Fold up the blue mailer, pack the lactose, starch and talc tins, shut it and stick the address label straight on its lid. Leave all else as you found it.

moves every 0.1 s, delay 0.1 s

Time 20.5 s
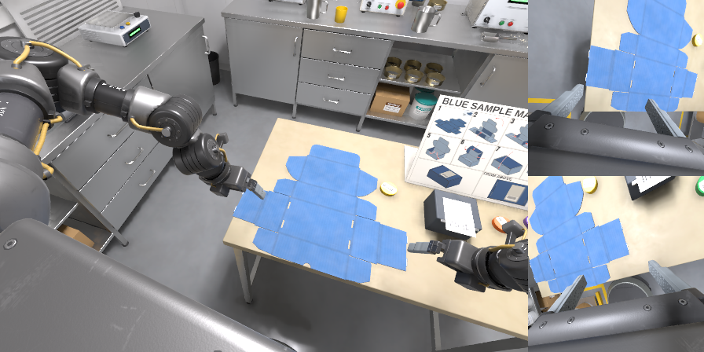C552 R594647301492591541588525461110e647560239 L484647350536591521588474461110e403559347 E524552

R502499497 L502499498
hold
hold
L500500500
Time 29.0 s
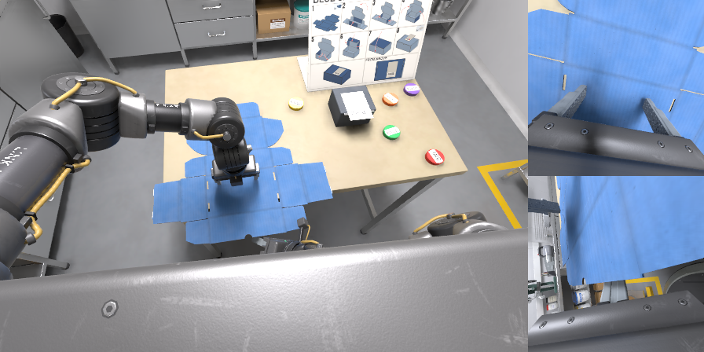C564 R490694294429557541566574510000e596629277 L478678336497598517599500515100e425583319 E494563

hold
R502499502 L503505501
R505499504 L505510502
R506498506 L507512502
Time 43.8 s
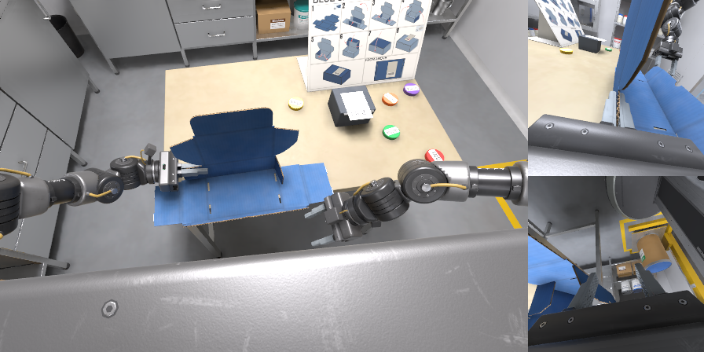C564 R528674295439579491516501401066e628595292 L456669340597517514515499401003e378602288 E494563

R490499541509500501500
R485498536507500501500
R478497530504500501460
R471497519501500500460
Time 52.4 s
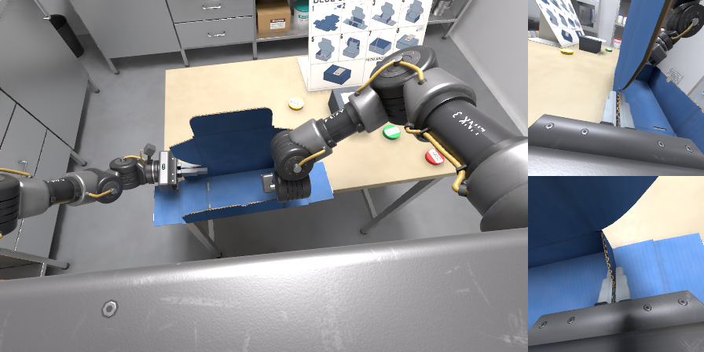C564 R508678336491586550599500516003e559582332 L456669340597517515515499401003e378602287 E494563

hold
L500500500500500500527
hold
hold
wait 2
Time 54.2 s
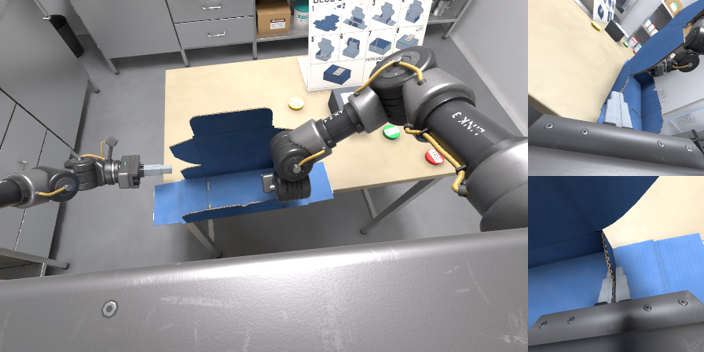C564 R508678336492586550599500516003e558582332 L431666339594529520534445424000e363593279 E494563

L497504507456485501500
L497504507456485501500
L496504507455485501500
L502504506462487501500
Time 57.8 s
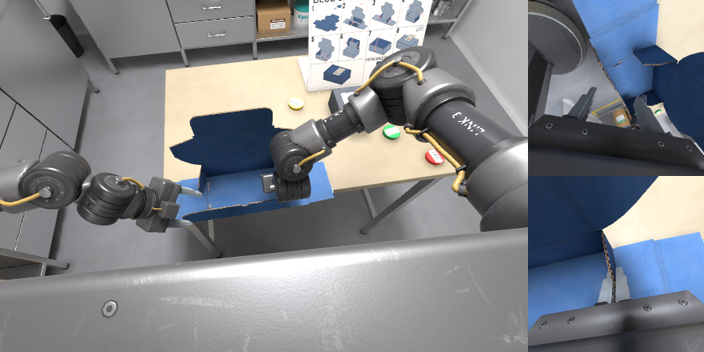C564 R508678336492586550599500516003e558582332 L454656304550584521531460586066e358589275 E494563

L485508457469468485500e478492461
L485521461471471486500e483497461
L491541477482482491500e496512472
L497554495493493496500e508523487
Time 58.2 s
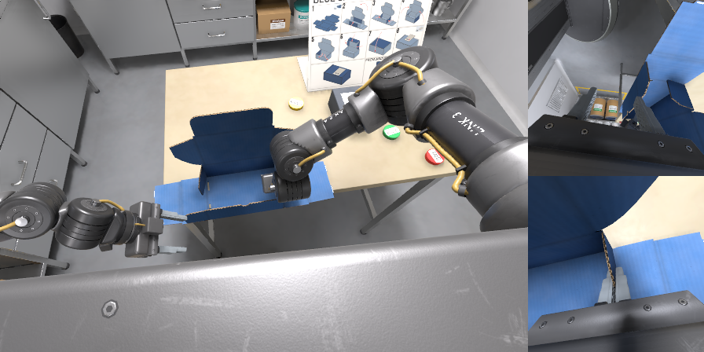C563 R508678337492586550599500516003e559582333 L448662288560579510487497599066e351587262 E494563

L498539517
L497514534500500500500
L502500541
L511498539
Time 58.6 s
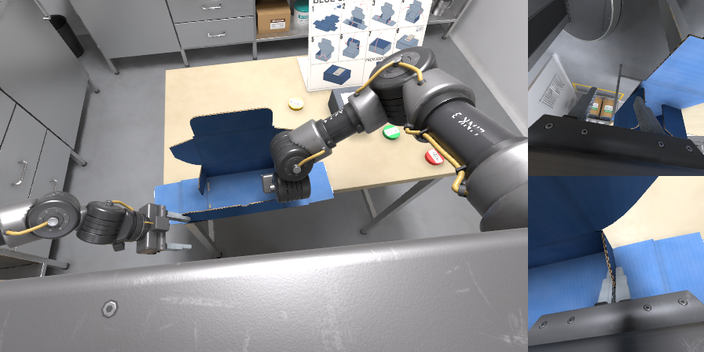C564 R508678336492586550599500516003e559582332 L447675296561578510484500599066e354593261 E494563

L523499531
L532499523500500500460
L535500513500500500460
L534500508500500500460
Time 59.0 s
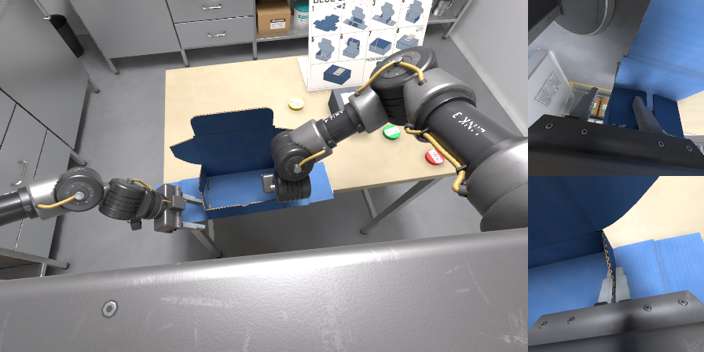C564 R508678336491586550599501516003e559582332 L456674307561579509484501599055e361597272 E494563

L532500505499500500500
L529499504
L519500502
hold
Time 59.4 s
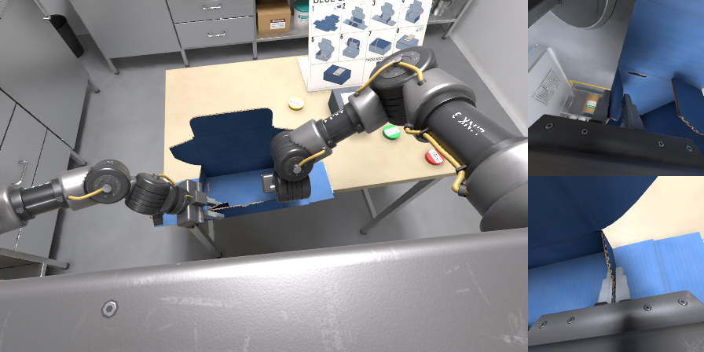C564 R508678336491586550599500516003e558582332 L469674309561579509484502599023e370602279 E494563

hold
L498497500e498495504
L495478499
L489459499501502501539
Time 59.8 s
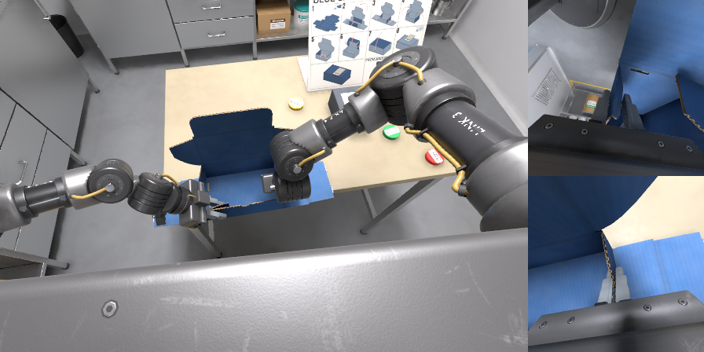C564 R508678336491586550599500516003e559582332 L469673309561579509484502599023e371602280 E494563

L480456496509507503500
L471465494518514505500
L462480490527521507500
L457492489534526508500
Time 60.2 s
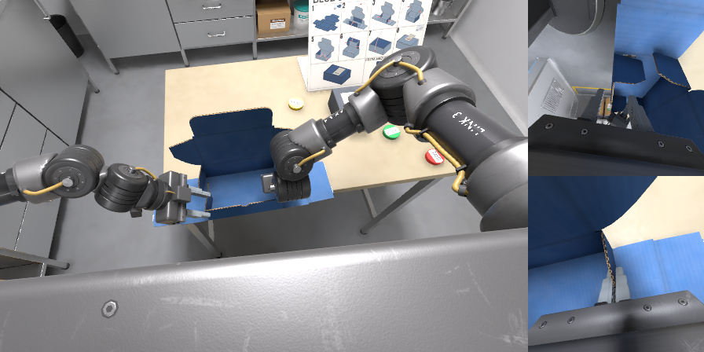C564 R508678336491586550599500516003e558582332 L459657307559580515498483599049e362592279 E494563

L454499488537528509500
L453502488538528510500
L454508486537526509500
L454515485536522508500
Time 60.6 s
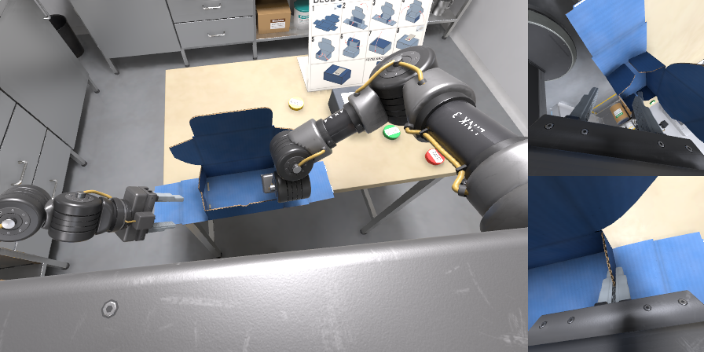C564 R508678336492586550599500516003e559582332 L441656302558575533537440571062e348585256 E494563

L455529483530514504500
L460544481522504500500
L466556480514496496500e508523480
L472561480509491494500e515536486
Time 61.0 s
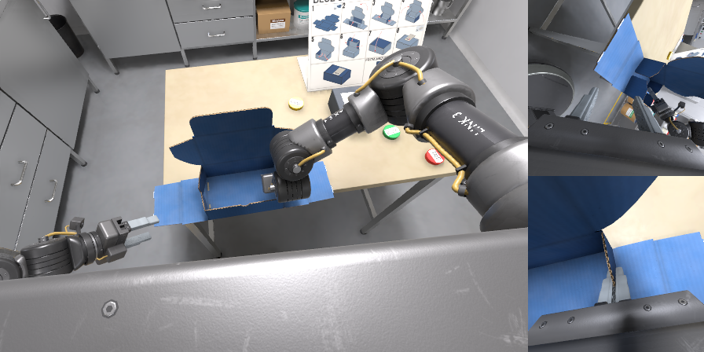C564 R508678336492586550599500516003e559582332 L423670295561562550549421538062e343581237 E494563

L477563483506489493500
L483562488504488492500
L499546506503491494500
L517526525
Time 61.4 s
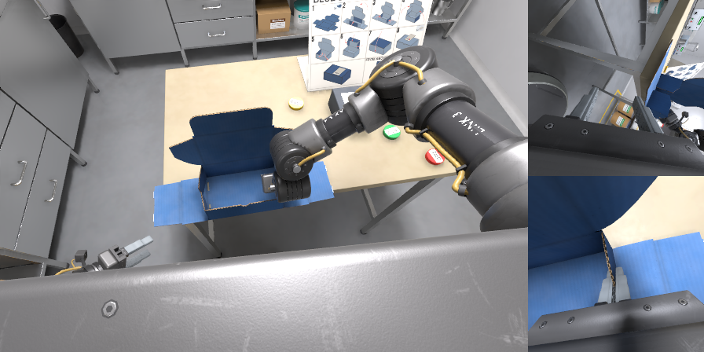C564 R508678336492586550599500516003e559582332 L414694289559551563535414537062e351598232 E494563

L519510527
L510504513
hold
hold
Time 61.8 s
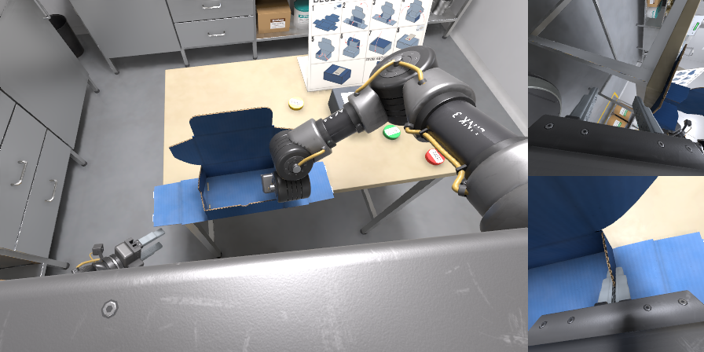C564 R508678336492586549599500516003e558582332 L419698297558550564534413537062e357607234 E494563

hold
L504498506
L507493511
L505478509
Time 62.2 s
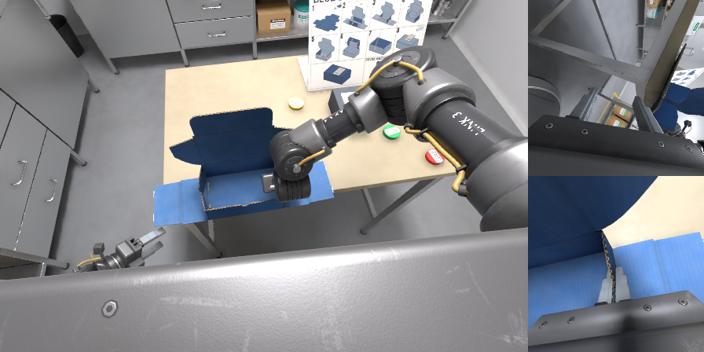C564 R508678336492586550599500516003e558582332 L421698298558550565534413537062e357607235 E494563

L501462504
L500454502499503503500
L503453505499506506500
L508455509499511510500
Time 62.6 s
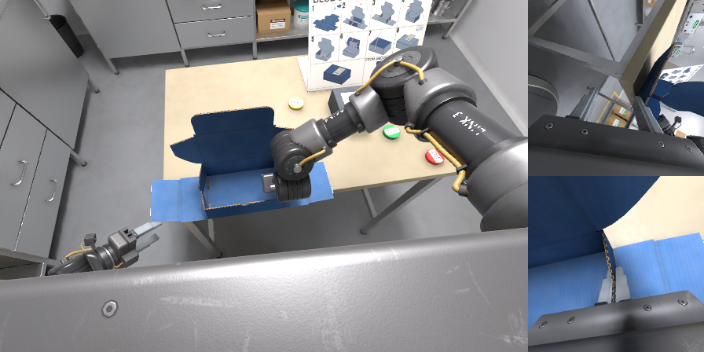C564 R508678337491586550599501516003e559582332 L421683300558552563537415537061e351598235 E494563

L513457513499515513500
L517460519498517515500
L521463523498516515500e496481531
L525468527498515515500
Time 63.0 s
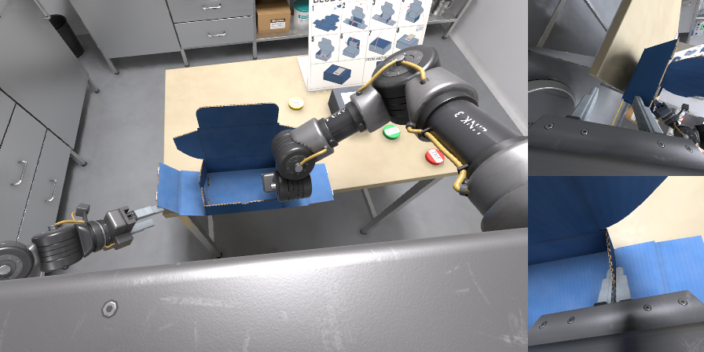C564 R508677337491586550599501515004e559582332 L427666306558565550559425529061e345584241 E494563

L528473529498514514500
L531478531498513513500
L533484530499511512500
L534491524500507512500
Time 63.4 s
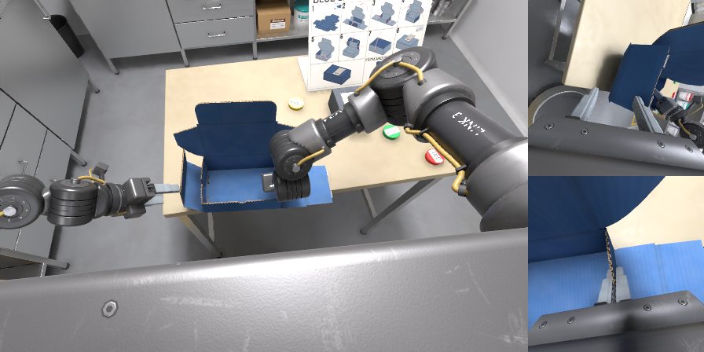C564 R508677337492586550599500515003e559582332 L438655317552576538577439517062e348583258 E494563

L532498516501502512500
L531503511501499514500
L528507509502498516500
L523511509504498520500
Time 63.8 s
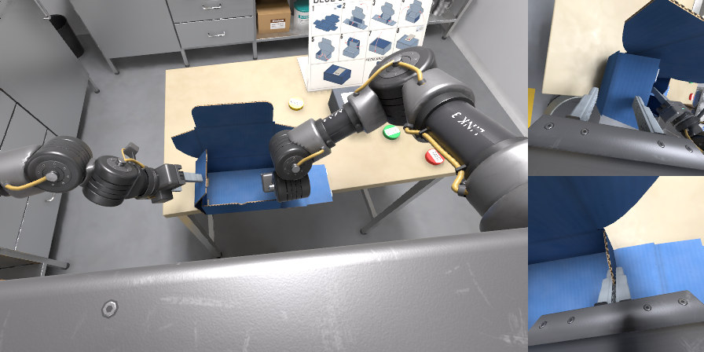C564 R508677337492586550599500515003e558582332 L451654322539584538587453513062e360587279 E494563

L518516509505497523500e572498569
L513521510505497525500e584490571
L507525511505497524500e590486561
L501527511505497521500e579490543
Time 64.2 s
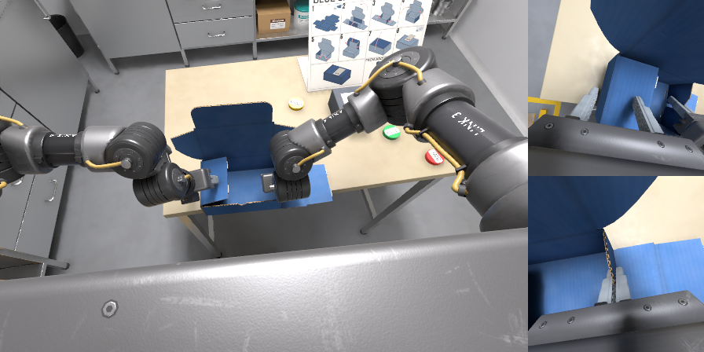C564 R508678337492586550599500515003e558582332 L457661325511589545597481514062e385587304 E494563

L496528510504497517492e561496525
L494526507502498511500e536499512
L494523504501499505486e516499505
L493518502e502501500
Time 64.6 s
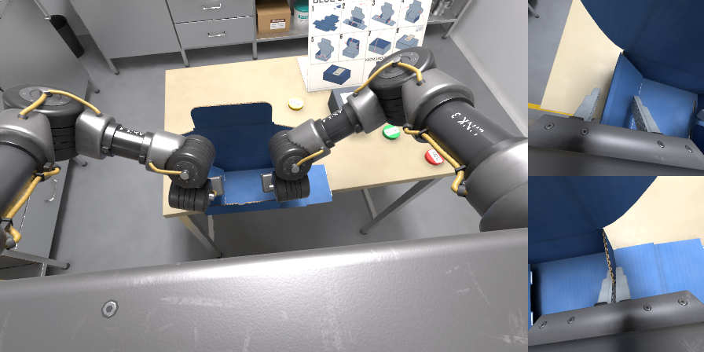C564 R508678337492586550599500515003e558582332 L456671328493587549599499516049e409585316 E494563

L494512500500500501466
L496504500
L498499500499500500465
hold
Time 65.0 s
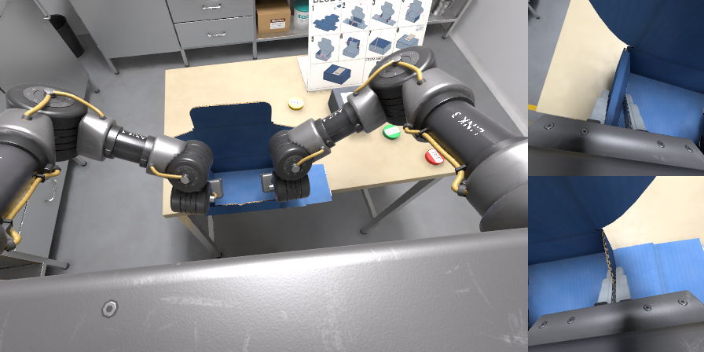C564 R507677337492586550599501516003e558582332 L455674328493586550599499515024e410585316 E494563

L497501501499499501490
L498502501499499502491
L500502501
L501506502
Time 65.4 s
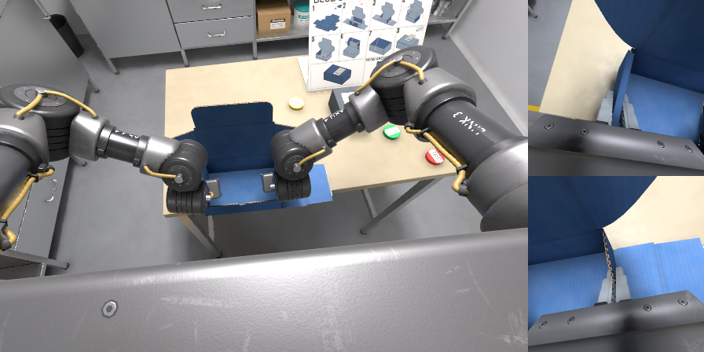C564 R508677337492586550599500516003e559582332 L455674328494586550599498515012e408584316 E494563

L501510502
L500513501499499501496
L500514501
L500513501
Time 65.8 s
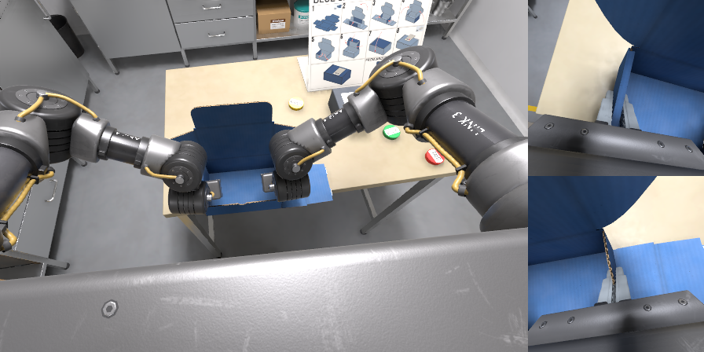C564 R508677337492586550599500515003e558582333 L455676329494587550599499514012e407585316 E494563

hold
hold
hold
L500500501501498502537
L500494502501498502503
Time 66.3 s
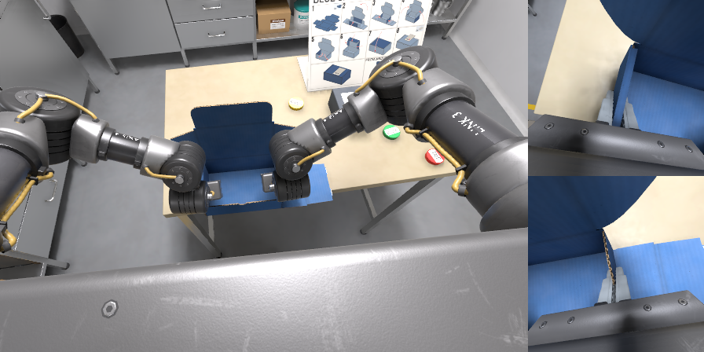C563 R508677337492586550599500515003e558582333 L455677328494587549599499514011e407585315 E494563

L501491502
L501493502
L500497500
hold
